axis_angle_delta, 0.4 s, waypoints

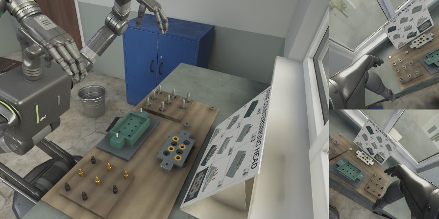R 419 -127 351, 0 0 -100, 100 0 0, 96, tips 15 -12 123, 21 106 124, 4 106 125, -13 107 122, -28 104 102. L 469 314 349, 0 0 -100, -100 0 0, 96, tips 15 12 123, 21 -106 124, 4 -106 125, -13 -107 122, -28 -104 102. Base. Camera 863 -542 633, -27 75 -60, 93 37 5

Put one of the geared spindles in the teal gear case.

right position: -0.1 -0.1 0.0
left position: -0.1 0.0 0.0
base: 1.8 5.4 -3.1
